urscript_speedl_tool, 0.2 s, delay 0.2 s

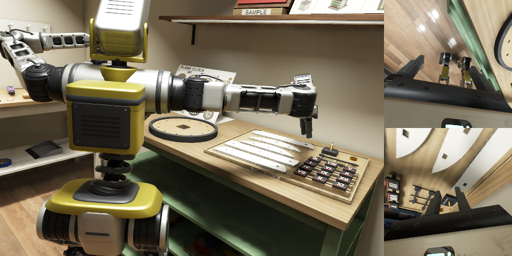R 487 303 1050, 27 96 1, -6 0 100, 34. L -359 216 1107, 0 100 0, 100 0 -1, 110. Base. Camera 388, 2 29 96, 100 -8 0

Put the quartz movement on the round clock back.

speedl(in_tool([-0.142, -0.026, 0.041, 0.00, 0.00, 0.00]), a=5) # right
rq_move(175) # right
speedl(in_tool([0.000, 0.000, 0.000, 0.00, 0.00, 0.00]), a=5) # left
rq_move(0) # left
set_base([0.000, 0.000, 0.00])
